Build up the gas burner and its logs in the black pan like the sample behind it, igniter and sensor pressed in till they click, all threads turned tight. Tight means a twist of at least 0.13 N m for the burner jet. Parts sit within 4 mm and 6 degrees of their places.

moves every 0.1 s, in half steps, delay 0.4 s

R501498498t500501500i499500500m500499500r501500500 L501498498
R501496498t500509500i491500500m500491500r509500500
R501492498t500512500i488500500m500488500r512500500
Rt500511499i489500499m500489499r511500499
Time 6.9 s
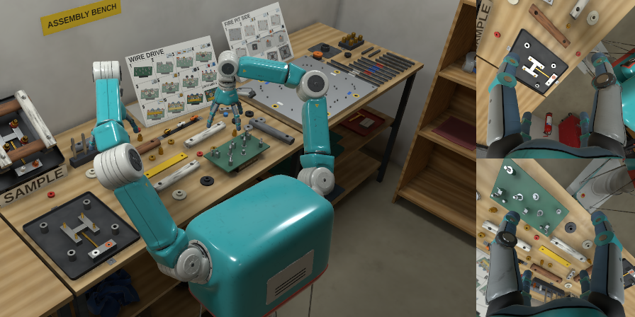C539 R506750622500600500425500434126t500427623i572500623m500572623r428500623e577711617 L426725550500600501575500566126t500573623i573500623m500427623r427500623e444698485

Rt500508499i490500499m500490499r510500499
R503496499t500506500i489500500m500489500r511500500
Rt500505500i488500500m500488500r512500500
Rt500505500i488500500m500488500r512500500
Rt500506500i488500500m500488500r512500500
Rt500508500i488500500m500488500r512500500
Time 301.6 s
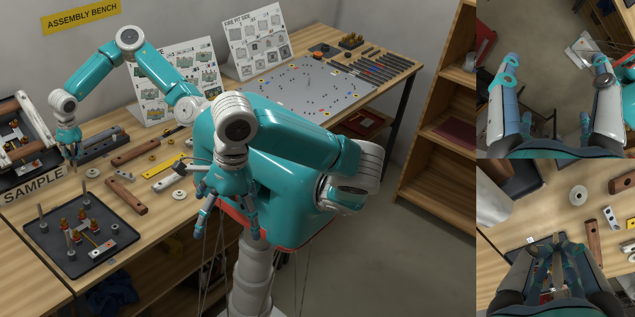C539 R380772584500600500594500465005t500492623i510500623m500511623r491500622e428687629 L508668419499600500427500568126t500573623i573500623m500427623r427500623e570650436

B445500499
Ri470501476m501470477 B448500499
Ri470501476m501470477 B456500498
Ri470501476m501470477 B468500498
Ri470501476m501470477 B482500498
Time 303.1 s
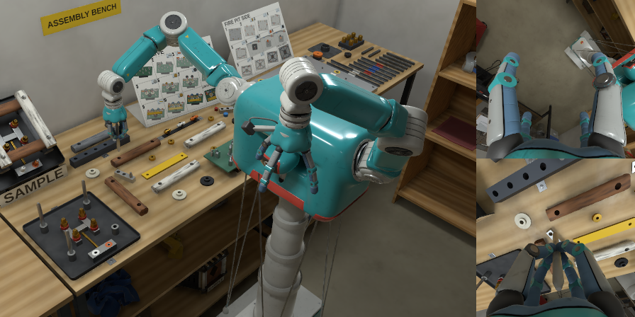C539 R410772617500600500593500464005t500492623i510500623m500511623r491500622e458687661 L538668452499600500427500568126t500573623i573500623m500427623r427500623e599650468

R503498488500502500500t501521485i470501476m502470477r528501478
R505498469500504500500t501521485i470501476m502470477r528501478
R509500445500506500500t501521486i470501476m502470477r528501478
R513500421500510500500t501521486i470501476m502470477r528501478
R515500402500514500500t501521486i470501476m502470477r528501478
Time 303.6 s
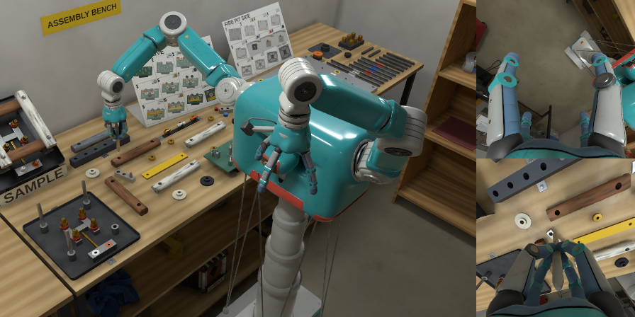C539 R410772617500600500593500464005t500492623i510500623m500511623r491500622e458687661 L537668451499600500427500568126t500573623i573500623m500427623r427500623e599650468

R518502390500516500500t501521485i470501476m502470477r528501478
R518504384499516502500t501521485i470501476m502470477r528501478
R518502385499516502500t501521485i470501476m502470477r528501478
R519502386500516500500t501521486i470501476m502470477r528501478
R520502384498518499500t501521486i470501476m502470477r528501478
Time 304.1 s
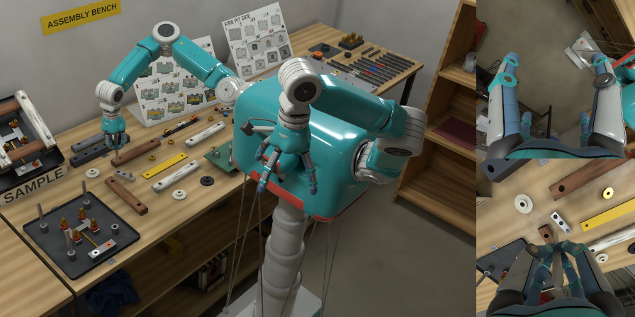C539 R413772599501600500590500457005t500492623i510500623m500511623r491500622e450697657 L537668451499600500427499568126t500573623i573500623m500427623r427500623e599650468

R518502385498518499500t501521486i470501476m502470477r528501478e466540402
R518502385500516500500t501521485i470501476m502470477r528501478e473534392
R518500390499514502500t501521485i470501476m502470477r528501478
R517502402499514502500t501521485i470501476m502470477r528501478
R514500423499512502500t501521486i470501476m502470477r528501478
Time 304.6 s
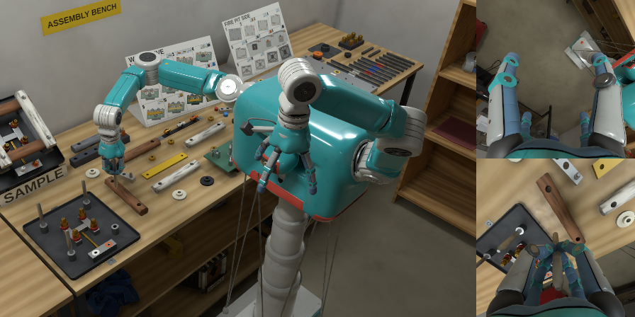C539 R417774567500600500582500443005t500492623i510500623m500511623r491500622e437716637 L537668451499600500427500568126t500573623i573500623m500427623r427500623e599650468

R510498448500508500500t501521486i470501476m502470477r528501478
R507498470498504499500t501521486i470501476m502470477r528501478
R504498491t501521485i470501476m502470477r528501478
Rt501521485i470501476m502470477r528501478
Rt501521485i470501476m502470477r528501478
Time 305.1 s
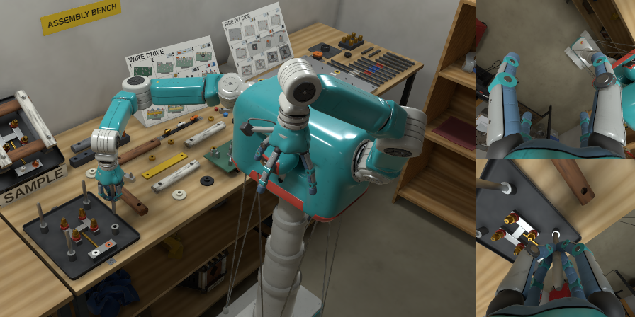C539 R422775539500600500574500433005t500492623i510500623m500511623r491500622e433724611 L537668451499600500427499568126t500573623i573500623m500427623r427500623e599650468

R502496501t501521486i470501476m502470477r528501478
Rt501521486i470501476m503470477r528501478
Rt501521486i470501476m503470477r528501478
Rt501521485i470501476m503470477r528501478
Rt501521485i470501476m503470477r528501478
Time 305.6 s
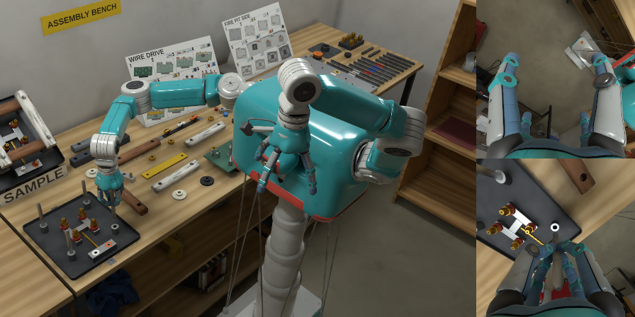C539 R422775535500600499573499431005t500492623i510500623m500511623r491500622e433724607 L537668451499600500427499568126t500573623i573500623m500427623r427500623e599650468

R502496501t501521485i470501476m503470477r528501478
Rt501521486i470501476m503470477r528501478
Rt501521486i470501476m503470477r528501478
R502500501t501521486i469501476m503470477r528501478
R499512502501500498500t501521486i469501476m503470477r528501478
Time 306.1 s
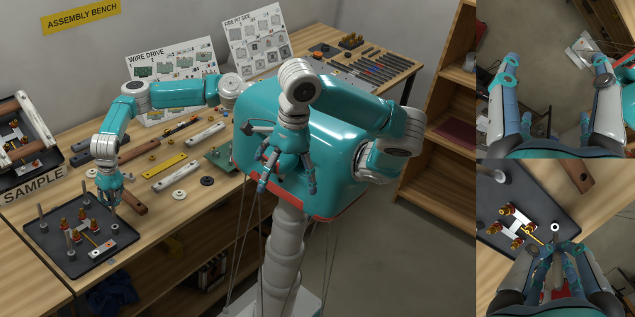C539 R422775535500600499573499431005t500492623i510500623m500511623r491500622e433724607 L537668451499600500427499568126t500573623i573500623m500427623r427500623e599650468

R497526503502500496500t501521486i469501476m503470477r528501478
R497532503502500496500t501521486i469501476m503470477r528501478
R499532502t501521486i469501476m503470477r528501478
R501524503503500499500t501521485i469501475m503470477r528501478
R502514501t501521485i469501475m503470477r528501478
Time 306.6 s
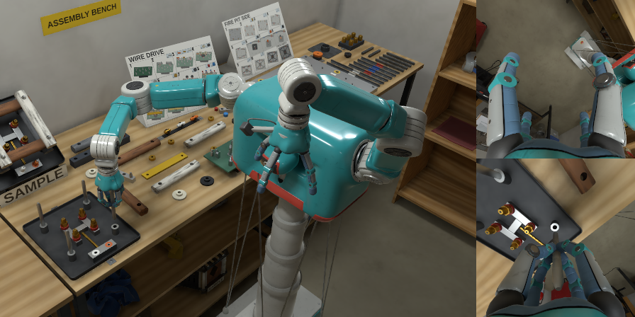C539 R422777535501600500573499431005t500492623i510500623m500511623r491500622e433725607 L537668451499600500427499568126t500573623i573500623m500427623r427500623e599650468

R502512501t501521485i469501475m503470477r528501478
R501514503t501521486i469501476m503470477r528502478
R502520501t501521486i469501476m503470477r528502478
R502526501t501521485i469501475m503470477r528502478
R502524501t501521485i469502475m503470477r528502478
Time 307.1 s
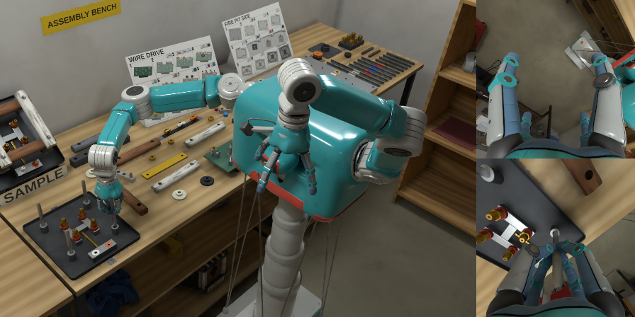C539 R422785535503600502573499431005t500492623i510500623m500511623r491500622e434729606 L537668451499600500427499568126t500573623i573500623m500427623r427500623e599650468

R502514501t501521486i469502475m503470477r528502478
R502504501t501521486i469502475m503470477r528502478
R501500503t501521486i469502475m503470477r528502478
Rt501521485i469502475m503470476r528502478
Rt501521485i469502475m503470477r527502478
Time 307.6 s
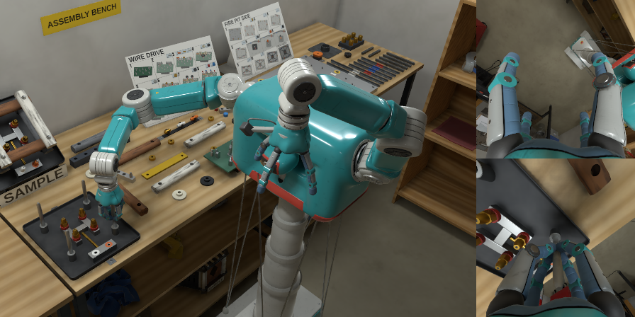C539 R422791535503600502573499431005t500492623i510500623m500511623r491500622e434732605 L537668451499600500427499568126t500573623i573500623m500427623r427500623e599650468

Rt501515490i477501484m502477485r521501486
Rt500505498i493500497m501493497r507500497
Rt500499500i501500500m500501500r499500500
Rt500498500i502500500m500502500r498500500
Rt500497499i503500499m500503499r497500499
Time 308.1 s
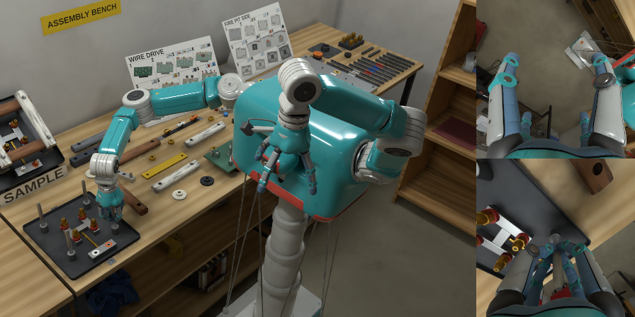C539 R422792535503600501573499431005t500492623i510500623m500511623r491500622e434732605 L537668451499600500427499568126t500573623i573500623m500427623r427500623e599650468

Rt500495499i504500499m500504499r496500499
Rt500489500i510500500m500510500r489500500
Ri508500500m500507501r492500501
Rr494500501
Rt500498500
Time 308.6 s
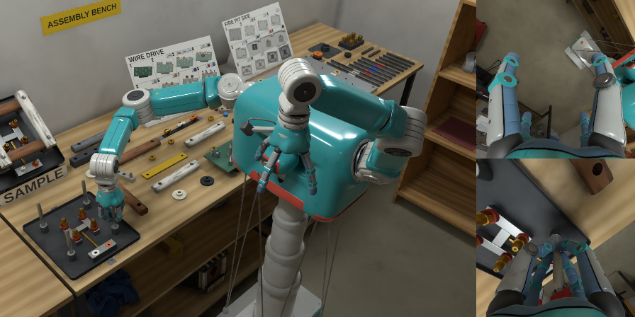C539 R422792535503600502573499431011t500489623i512500623m500514623r488500623e434732605 L537668451499600500427499568126t500573623i573500623m500427623r427500623e599650468

R502492501
R502474501
R500452500
R500430500
R500418509
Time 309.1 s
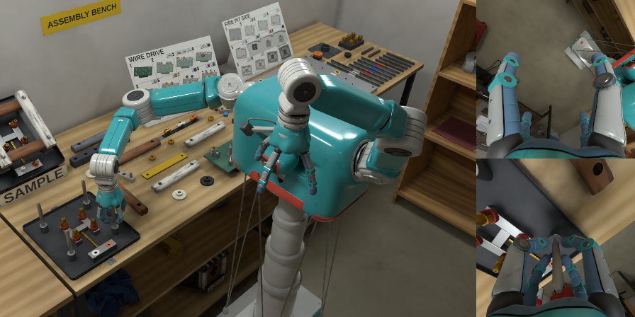C539 R422792535503600502573499431029t500479623i521500623m500521623r480500623e434732605 L537668451499600500427499568126t500573623i573500623m500427623r427500623e599650468

R494424534498494499500
R487444564498488499500
R482470595500482500500
R478490615500478500500
R477500623500476500500
